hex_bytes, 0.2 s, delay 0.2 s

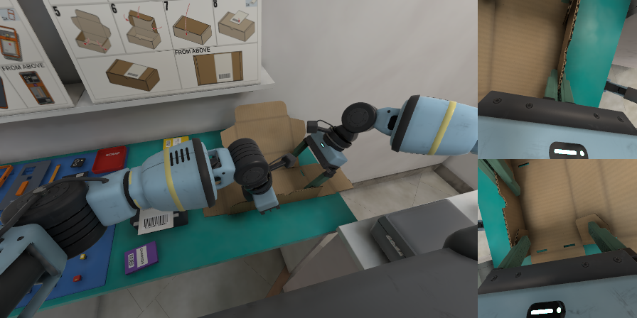R 186 461 358, -50 86 -10, -20 -1 98, 109. L 88 482 262, 35 93 8, 21 0 -98, 3. Base. Head -13 49. Camera 503, 0 75 66, 100 0 0

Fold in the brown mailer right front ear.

6F878574080A805813603800800800800800800FFF800800800800800
